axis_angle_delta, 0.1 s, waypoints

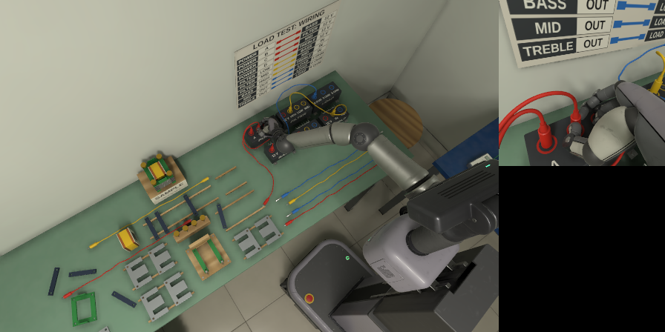R 715 -84 73, 62 33 -71, 47 -88 0, 3, tips 16 28 90, 16 48 92, 6 38 52, -8 37 46. Base. Camera 224 442 1329, 28 -28 -92, -68 -73 1

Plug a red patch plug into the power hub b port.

position: 0.0 0.1 0.4; rotation: -0.59 0.47 0.66 0.5; gripper: 0.9; thumb: 0.0 -0.4 0.1; index: 0.0 0.4 0.0; middle: 0.0 0.0 0.0; ring: 0.0 0.0 0.0
base: 0.0 0.0 0.0
